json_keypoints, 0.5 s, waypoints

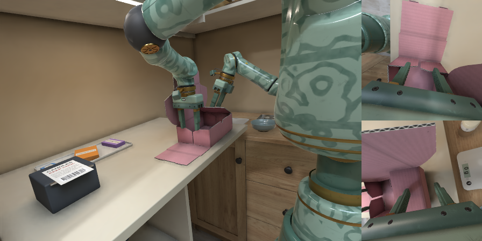R 470 -198 976, 38 16 -91, 11 -99 -13, 62. L 448 35 941, 0 -1 -100, 100 3 0, 57. Base. Camera 2 574 1145, 65 -72 -25, -75 -65 -10
{"right": {"points": [425.0, -217.7, 1085.5, 465.9, -157.9, 981.4, 474.8, -238.3, 970.7]}, "left": {"points": [447.7, 36.1, 1061.3, 486.4, 36.5, 941.4, 409.5, 33.9, 941.2]}, "base": [0.0, 0.0, 0.000]}

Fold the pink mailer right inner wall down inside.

{"right": {"points": [425.8, -214.5, 1075.4, 465.6, -150.4, 973.4, 473.8, -231.0, 959.2]}, "left": {"points": [446.1, 36.4, 1049.0, 484.6, 37.5, 928.7, 405.5, 34.6, 929.4]}}
